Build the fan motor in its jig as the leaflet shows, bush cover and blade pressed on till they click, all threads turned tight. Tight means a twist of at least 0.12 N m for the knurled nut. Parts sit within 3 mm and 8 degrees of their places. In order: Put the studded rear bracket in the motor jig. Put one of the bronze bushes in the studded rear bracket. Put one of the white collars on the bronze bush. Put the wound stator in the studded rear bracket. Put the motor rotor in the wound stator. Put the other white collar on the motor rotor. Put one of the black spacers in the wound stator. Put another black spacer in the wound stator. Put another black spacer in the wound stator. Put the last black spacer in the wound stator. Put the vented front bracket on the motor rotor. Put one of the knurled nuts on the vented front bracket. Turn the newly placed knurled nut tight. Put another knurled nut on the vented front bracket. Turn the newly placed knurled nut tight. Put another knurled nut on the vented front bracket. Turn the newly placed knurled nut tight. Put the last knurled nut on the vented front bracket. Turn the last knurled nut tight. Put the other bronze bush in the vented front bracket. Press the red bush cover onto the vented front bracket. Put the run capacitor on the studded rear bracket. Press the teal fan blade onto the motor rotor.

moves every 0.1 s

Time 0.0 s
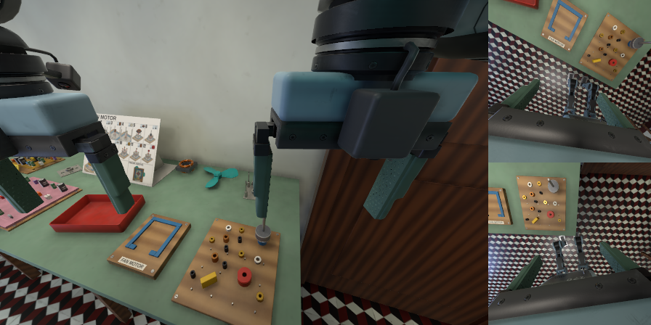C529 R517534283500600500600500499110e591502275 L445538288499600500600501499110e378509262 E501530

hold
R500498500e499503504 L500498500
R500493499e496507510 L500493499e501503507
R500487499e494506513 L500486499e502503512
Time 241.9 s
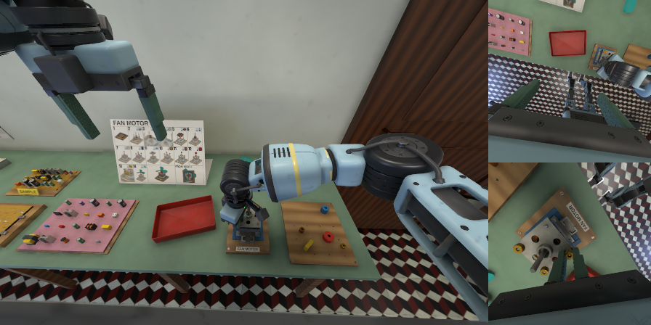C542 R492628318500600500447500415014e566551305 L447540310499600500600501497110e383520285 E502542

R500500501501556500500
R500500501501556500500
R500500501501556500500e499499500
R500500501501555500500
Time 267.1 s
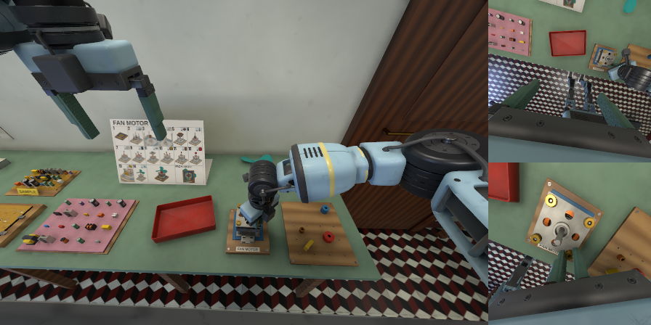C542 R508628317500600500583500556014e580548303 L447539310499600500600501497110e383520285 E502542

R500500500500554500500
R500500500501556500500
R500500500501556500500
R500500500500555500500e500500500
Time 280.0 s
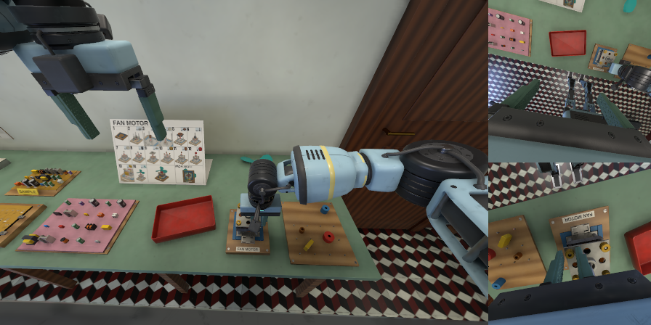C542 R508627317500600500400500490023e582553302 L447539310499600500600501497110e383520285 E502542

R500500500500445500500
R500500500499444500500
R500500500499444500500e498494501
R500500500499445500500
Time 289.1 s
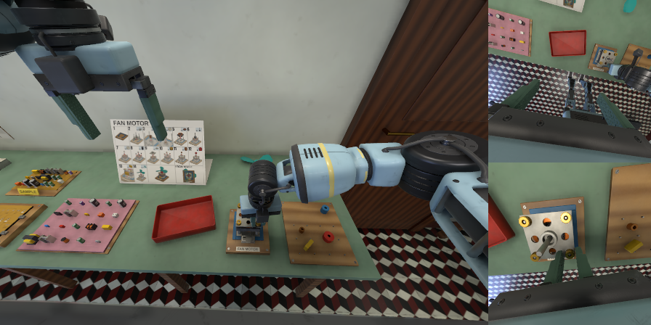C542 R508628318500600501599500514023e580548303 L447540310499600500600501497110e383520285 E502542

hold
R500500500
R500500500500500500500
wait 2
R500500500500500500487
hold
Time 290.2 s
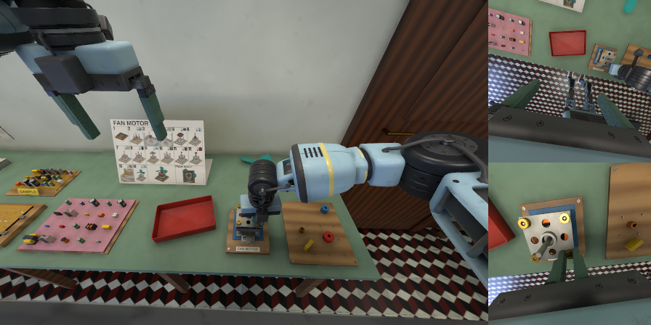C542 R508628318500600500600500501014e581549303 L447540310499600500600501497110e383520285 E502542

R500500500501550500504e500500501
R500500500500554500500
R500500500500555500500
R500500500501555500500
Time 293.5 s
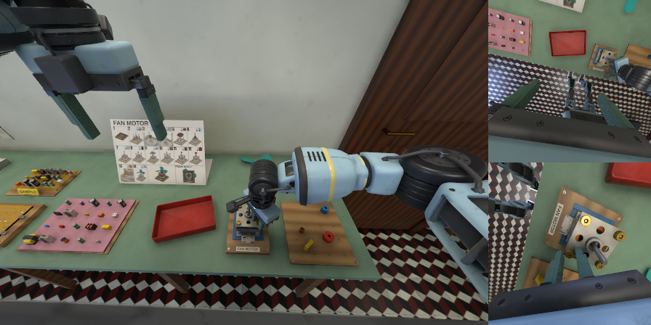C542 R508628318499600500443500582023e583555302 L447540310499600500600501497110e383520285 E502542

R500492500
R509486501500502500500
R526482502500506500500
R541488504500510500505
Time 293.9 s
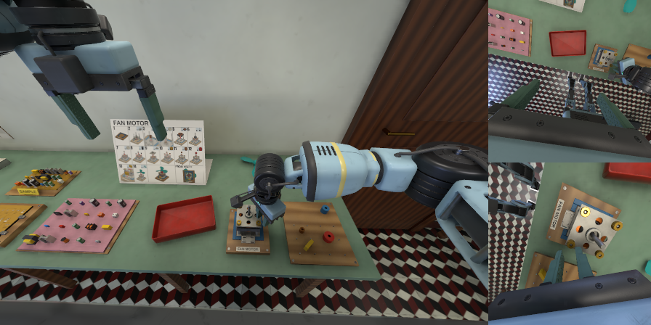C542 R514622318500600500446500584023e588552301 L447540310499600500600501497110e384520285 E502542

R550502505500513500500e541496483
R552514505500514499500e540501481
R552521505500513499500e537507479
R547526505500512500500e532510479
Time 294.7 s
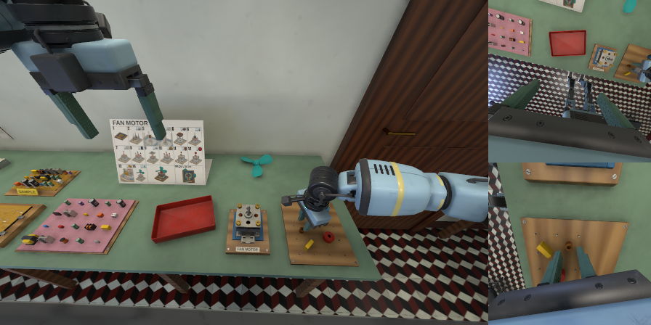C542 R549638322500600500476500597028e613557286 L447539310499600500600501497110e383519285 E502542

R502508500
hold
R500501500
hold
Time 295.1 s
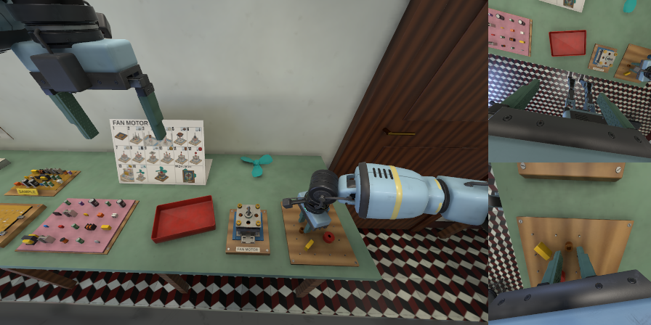C542 R550640322500600500476500597028e613558286 L447539310499600500600501497110e383519285 E502542

hold
hold
R499507500
R499514499
R499513499
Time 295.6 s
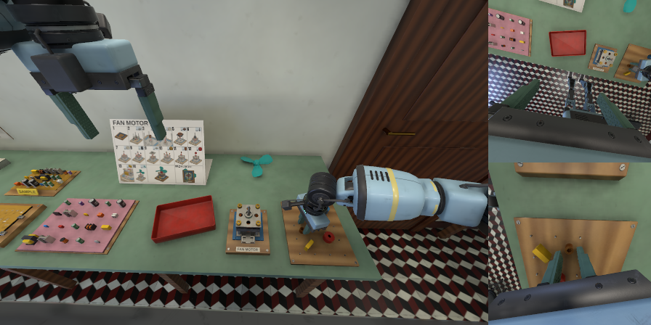C542 R550643321500600500476500597028e613560286 L447539310499600500600501497110e383519285 E502542

R500508500
R500506500
R500504500
hold
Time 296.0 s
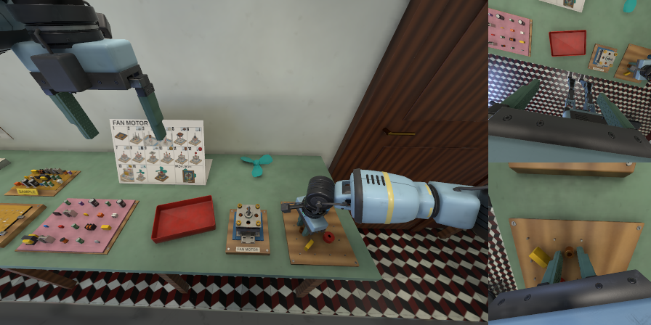C542 R550646321500600500476500597028e612562286 L447539310499600500600501497110e383519285 E502542

hold
R500500500500500500484
hold
hold
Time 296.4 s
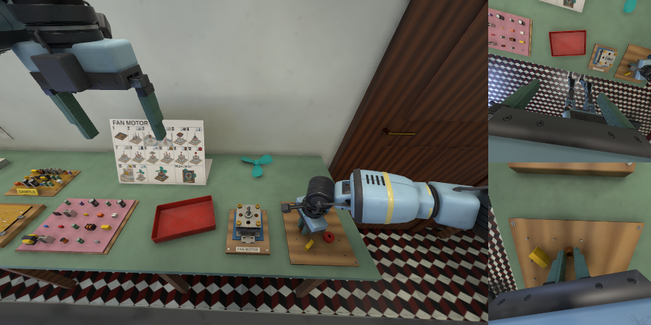C542 R550646321500600500476500597016e612562286 L447539310499600500600501497110e383519285 E502542

hold
hold
R500500500500500500495
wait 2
R500496500
R498489500
R490474501500499500500
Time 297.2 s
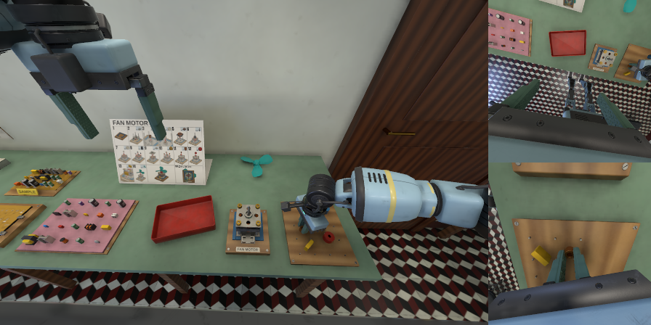C542 R549642321500600500476500597016e612561286 L447539310499600500600501497110e383519285 E502542

R480460502500497500500e492480509
R469455503500495500500e483477515
R461457504500494500500e476479519
R457461503500494500500
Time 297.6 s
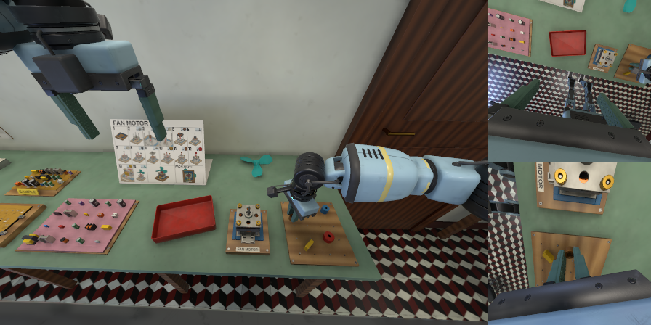C542 R534624323500600500469500595016e606552292 L447539310499600500600501497110e383519285 E502542

R455462504500493500500
R453464505500493500500
R451468504499493500500
R451474504500493500500
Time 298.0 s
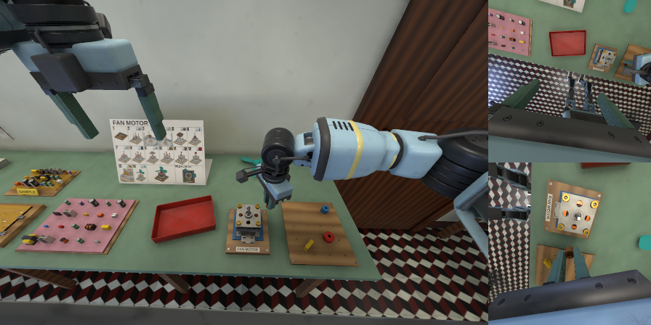C542 R513608324500600500459500591016e589545300 L447539310499600500600501497110e384519285 E502542

R453482504500493500500
R466495503500495500500
R480506502500497501500
R492508501
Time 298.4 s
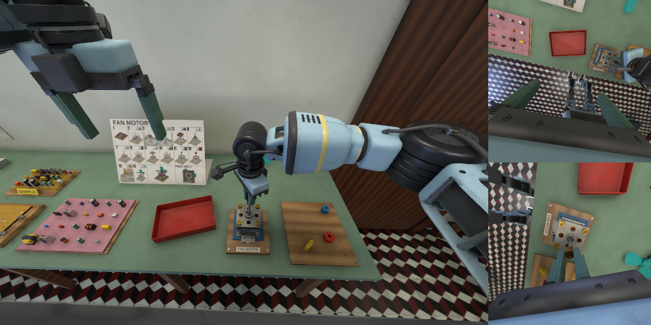C542 R500607325500600500453500588016e575544304 L447539310499600500600501497110e384519285 E502542

R499504501
hold
hold
hold
R501503500
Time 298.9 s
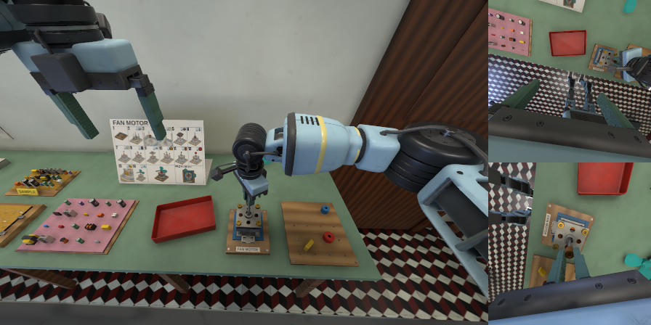C542 R500608325500600500453500588016e575545304 L447539310499600500600501497110e384519285 E502542

R501506500
R501507500
R500505500
R500505500
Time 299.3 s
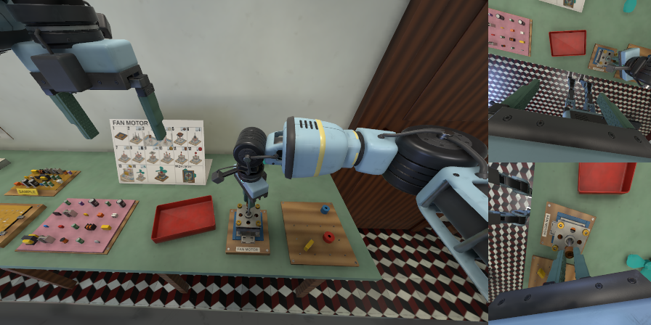C542 R501610325500600500453500588016e575546304 L447539310499600500600501497110e383519285 E502542

R500506500
R500504500
hold
hold
R500508500
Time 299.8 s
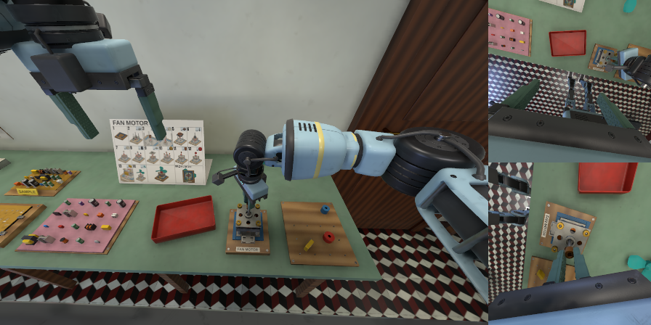C542 R501612325500600500453500588016e575547304 L447539310499600500600501497110e383519285 E502542

R500516500e497505500
R499520500
R499518500
R500514500
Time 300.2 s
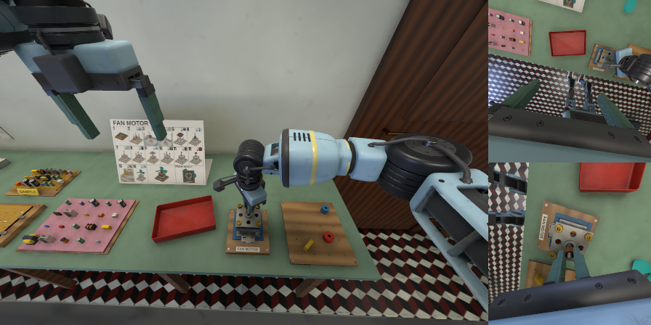C542 R500620325500600500453500588016e574551304 L447540310499600500600501497110e383520285 E502542

R499506500
hold
R500500500
hold
hold
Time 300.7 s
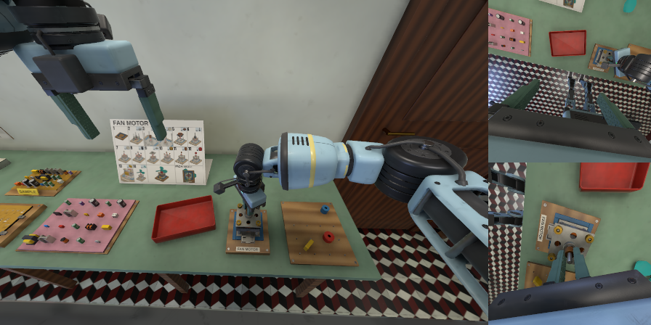C542 R500621325500600500453500588016e573552304 L447539310499600500600501497110e383520285 E502542

R500501500
R501502500
R501504500
R500506500
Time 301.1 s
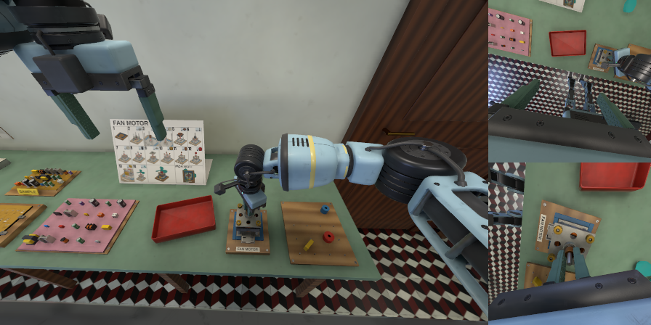C542 R501623325500600500453500588016e574552304 L447539310499600500600501497110e383520285 E502542

hold
R500501500
hold
hold
R500502500
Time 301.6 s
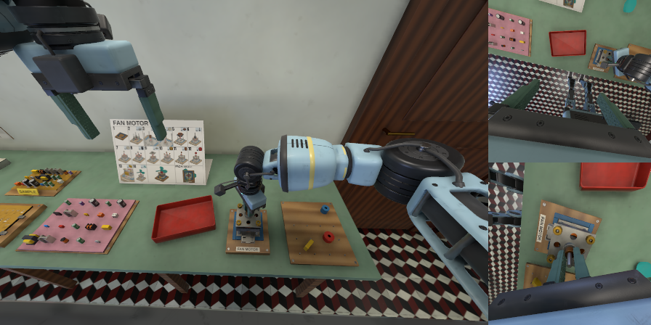C542 R500623326500600500453500588016e573553304 L447539310499600500600501497110e383520285 E502542

R500505500
R500505500
R500504500
hold
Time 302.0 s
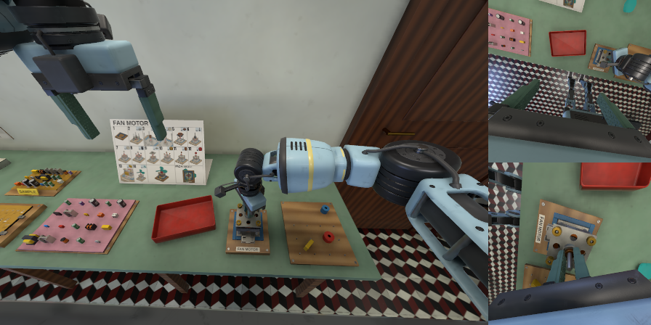C542 R501625326500600500453500588016e573554304 L447539310499600500600501497110e383520285 E502542

hold
R500501500500500500510
R500501500500500500509
hold
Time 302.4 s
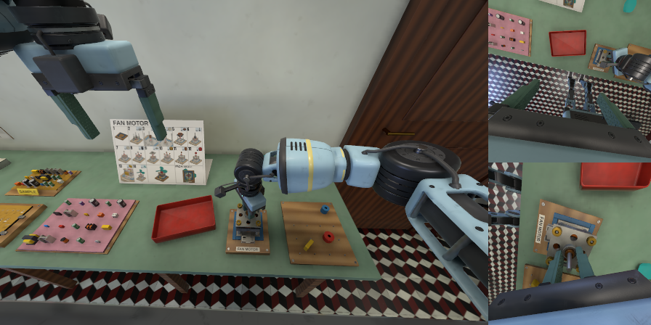C542 R500625326500600500453500588025e573554304 L447539310499600500600501497110e383520285 E502542

hold
R500496500
R500477500
R502457500500498500500
R515455498500489500500
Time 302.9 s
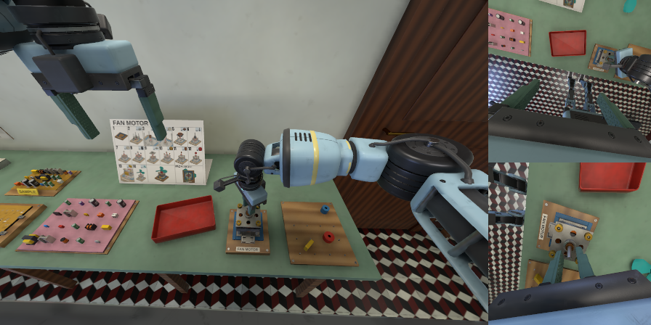C542 R501616325500600500452500588025e575549304 L447539310499600500600501497110e383520285 E502542

R530465495500480499519
R544484493500472500500
R551501492499466500500
R553511492499465500500
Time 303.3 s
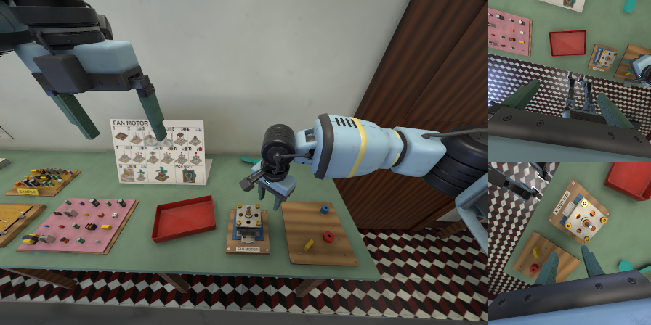C542 R518607323500600500421500561044e592544299 L447540310499600500600501497110e383520285 E502542

R551515492500465500500e544504478
R550520492500465499500e541505476
R550522492500466499500e538507475
R549525492499467500500
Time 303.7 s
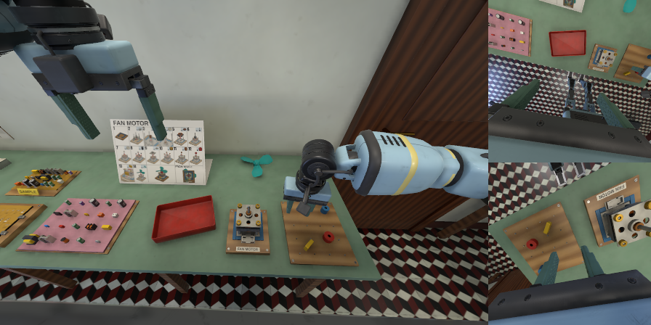C542 R541616320500600501401500513044e611547289 L447539310499600500600501497110e383520285 E502542

R547526493499468500500
R545527493500469500500
R544530492500470500500
R540531494500473500500
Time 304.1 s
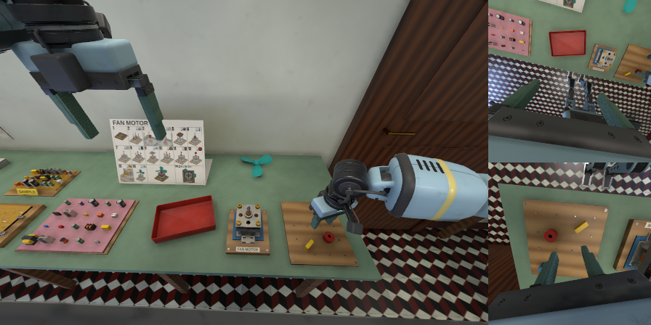C542 R561628316500600500406500466044e624552276 L447539310499600500600501497110e383519285 E502542

R533531495499478499500e512506483
R521526496499485499500
R510517499500492500500
R504511499500497500500
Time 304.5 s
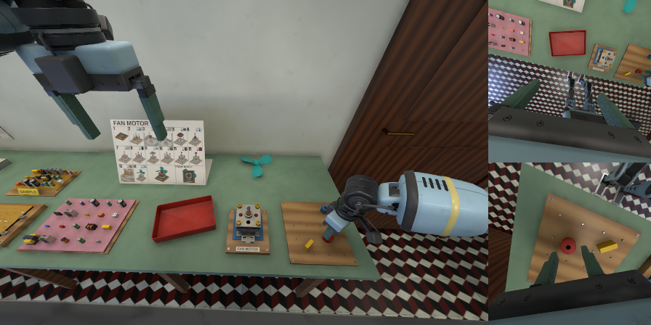C542 R571640315500600499417500445044e628555271 L447540310499600500600501497110e383520285 E502542

R501504501
hold
hold
hold
R500506500
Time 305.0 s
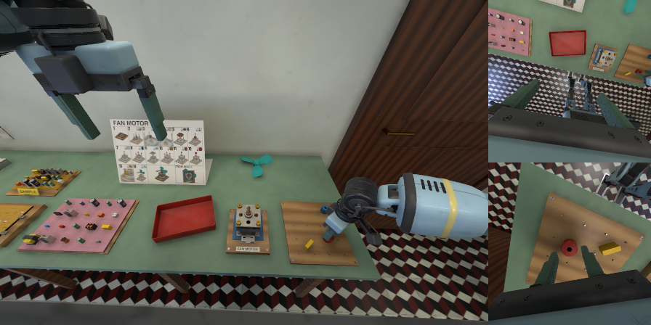C542 R572641315500600500417500445044e628556271 L447540310499600500600501497110e383520285 E502542

R500512500
R500515499
R500515500
R500511500
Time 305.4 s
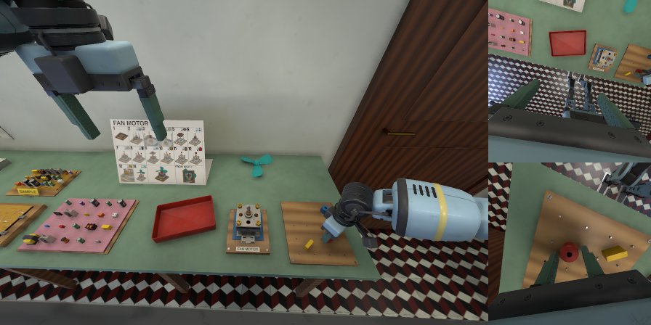C542 R572647315500600500417500445044e627558272 L447540310499600500600501497110e383520285 E502542

R500506500
hold
hold
R500500500500500500483
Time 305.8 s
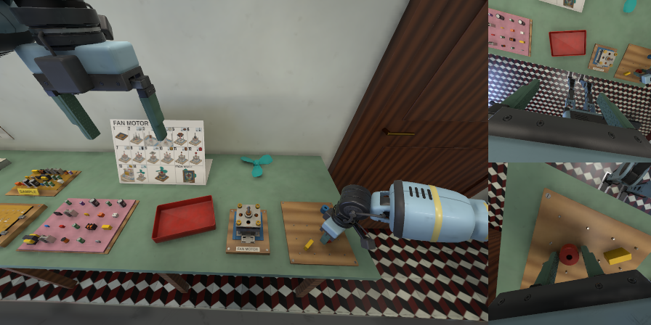C542 R572648315500600500417500445044e626559272 L447540310499600500600501497110e383520285 E502542

hold
hold
hold
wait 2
R500495500500500500490
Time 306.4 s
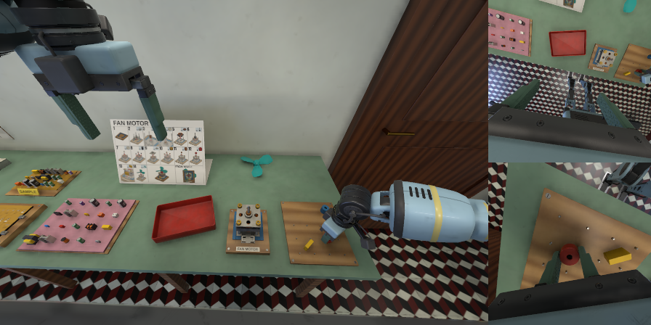C542 R572648315500600500417500445034e626559272 L447540310499600500600501497110e383520285 E502542

R499489500500498500500
R489476502500488500500
R477466504500477500500
R466463505500467500500e486482520
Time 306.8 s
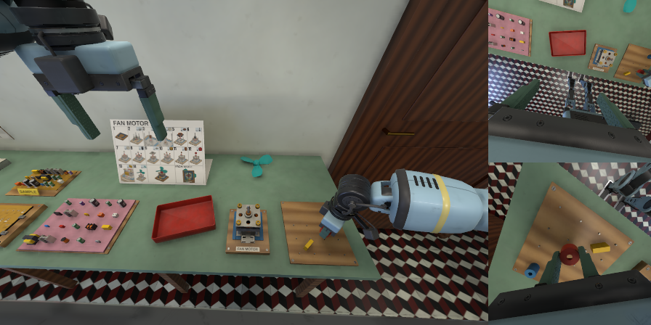C542 R565636316500600501433501426033e625555274 L447540310499600500600501497110e383520285 E502542

R459465506499459500500e479482526
R455467507499454500500e474484529
R453470508500452500500e471485528
R452473508500451500500e467487528
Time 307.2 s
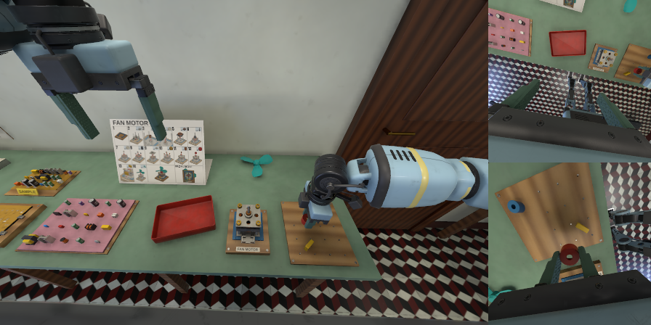C542 R545622319501600501497501400033e614548286 L447539310499600500600501497110e383520285 E502542

R451472509499451501500e464486526
R451477507499450500500e462489524
R451477508500450500500e460490522
R451481507500450500500e459492520
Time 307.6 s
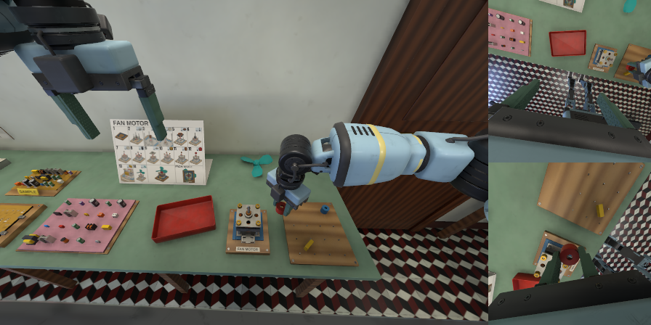C542 R523611322500600500567500426033e597543297 L447540310499600500600501497110e383519285 E502542

R452483508500450501500e458494517
R453487508500452501500
R457493507500456500500
R469502504500468500500
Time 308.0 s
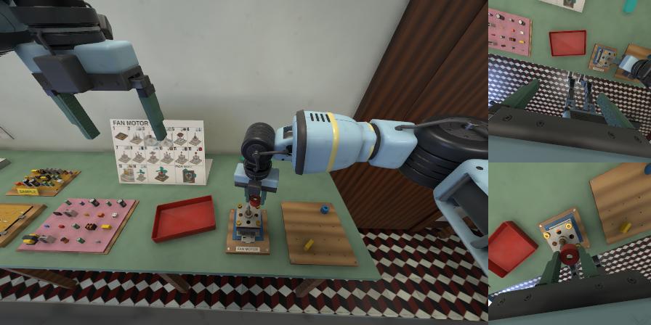C542 R503607325500600500599500485033e579541303 L447540310499600500600501497110e384520285 E502542

R482508502500481500500
R493508501500491500500
R499504501
hold
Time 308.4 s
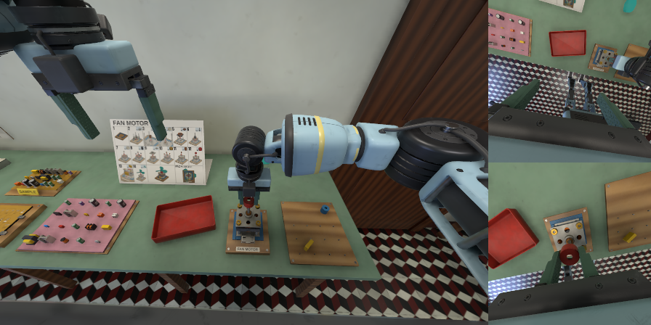C542 R500609325500600500600500497033e574543304 L447539310499600500600501497110e383520285 E502542

hold
R500513500
R500523500
R501519500
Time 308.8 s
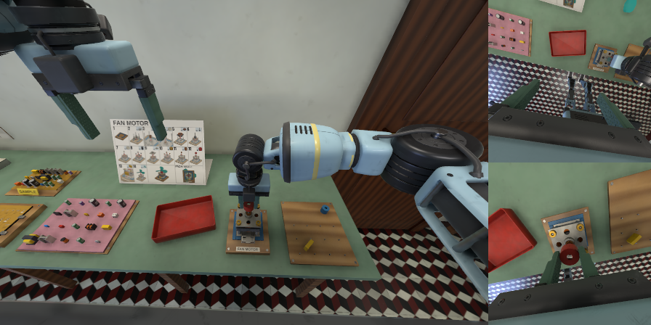C542 R500616325500600500600500497033e574546304 L447540310499600500600501497110e383520285 E502542

R500508500
R500505500
R500506500
hold
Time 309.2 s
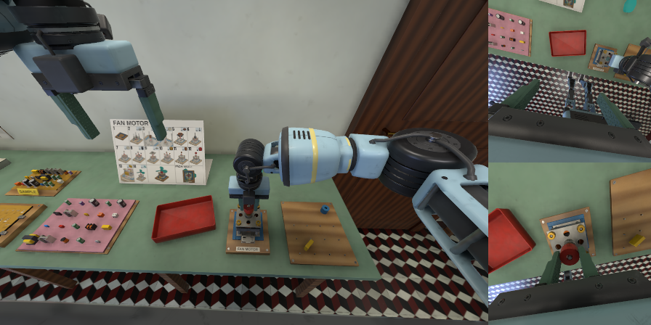C542 R500618325500600500600500497033e573548304 L447539310499600500600501497110e383520285 E502542

R500501500
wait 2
R500507500
R500514500
R500512500
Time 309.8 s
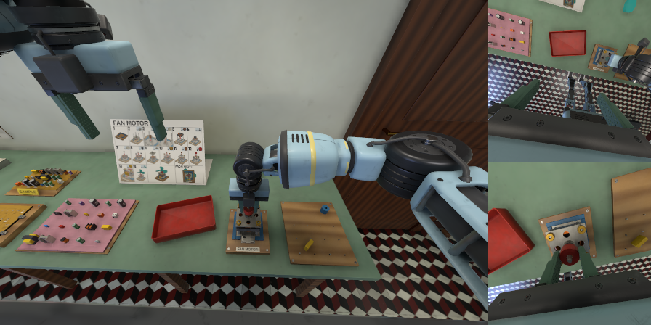C542 R500621325500600500600500497033e573550304 L447540310499600500600501497110e383520285 E502542

R500506500
hold
R500501500
hold
hold
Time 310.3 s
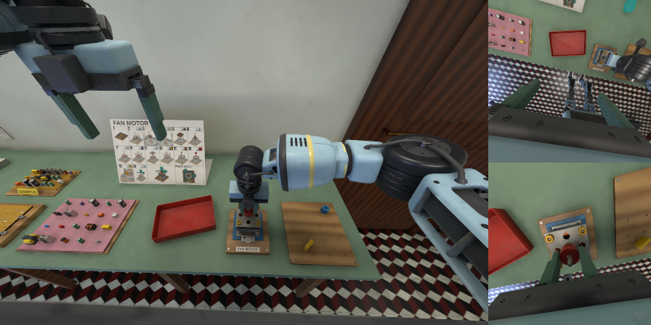C542 R500623326500600500600500497033e573551304 L447539310499600500600501497110e383520285 E502542

R500501500
R500502500
R500504500
R500506500
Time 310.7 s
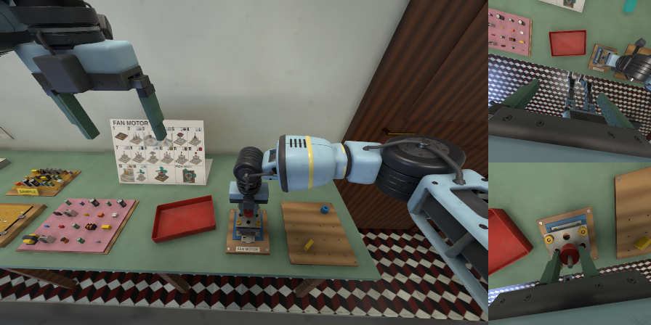C542 R500624326500600500600500497033e573551304 L447539310499600500600501497110e383520285 E502542

hold
hold
hold
R500502500
R500505500
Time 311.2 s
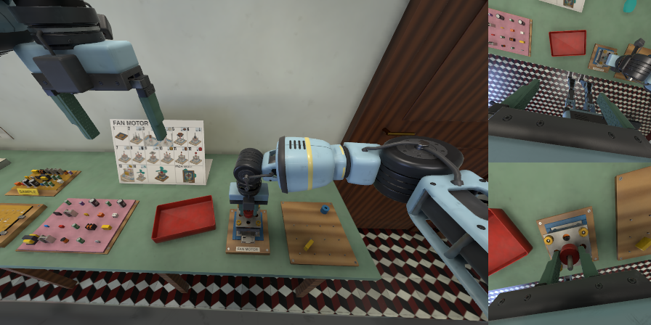C542 R500625326500600500600500497033e573552304 L447539310499600500600501497110e383520285 E502542

R500508500
R500510500
R501512500
R501515500
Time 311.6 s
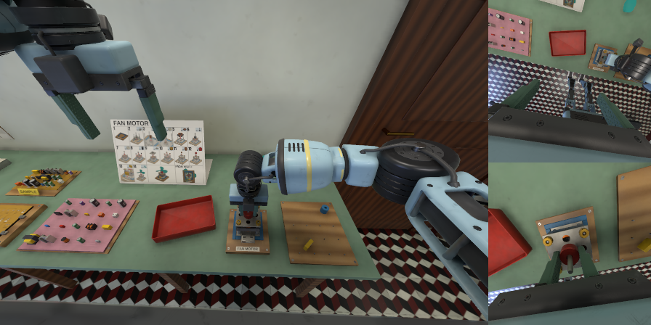C542 R500627326500600501600500497033e572553305 L447540310499600500600501497110e383520286 E502542

R501517500
R501517500
R500518500
hold
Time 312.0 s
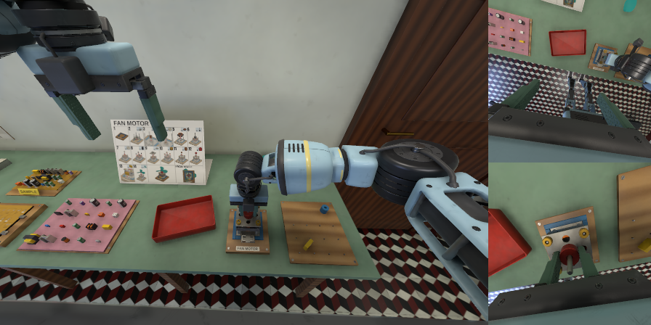C542 R500627326500600501600500497034e572554305 L447540310499600500600501497110e383520286 E502542

hold
hold
R500509500
R500503500
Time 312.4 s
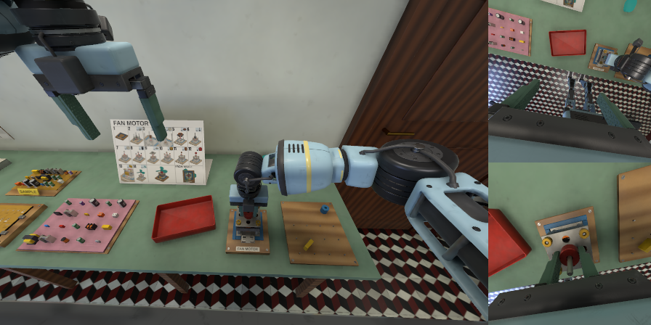C542 R500627326500600501600500497033e572554305 L447540310499600500600501497110e383520286 E502542

R500500500
R500499500
hold
R500498500
